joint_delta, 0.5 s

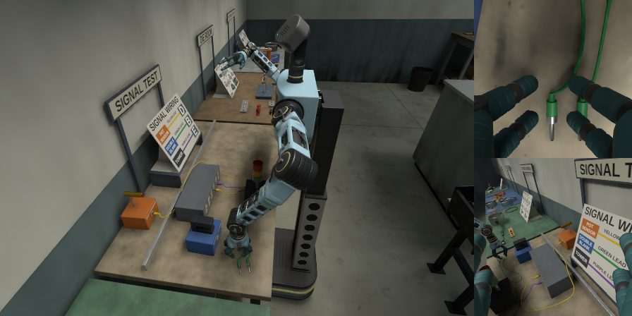R joints -4 60 44 100 -43 90 -128, 397 -366 543, 37 91 -16, 89 -40 -21, 112, tips 19 -66 131, 19 66 131, -19 66 131, -19 -66 131. L joints 55 100 -112 107 88 -32 19, 224 471 55, 4 -12 -99, -96 -29 0, 25, tips 19 21 131, 19 -21 131, -19 -21 131, -19 21 131. Torso joints 894. Base. Camera 99 1082 973, 15 -79 -59, -98 -17 -3

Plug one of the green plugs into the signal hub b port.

L476427468418556561463501t500500500i500500500m500500500r500501500 B500500500
